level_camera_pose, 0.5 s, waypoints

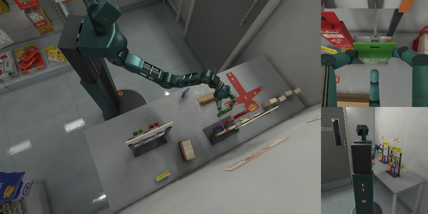R 456 951 347, 31 71 -63, -93 35 -7, 55, tips 0 -38 152, 35 20 153, -26 15 150. Base. Camera 1226, 6 94 35, 100 -7 0
R614738337531571437407535493055t500500500i500500500m500500500 B500500500

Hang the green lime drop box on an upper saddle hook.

R616738332534570437407537492040t500507498i493494498m500500499
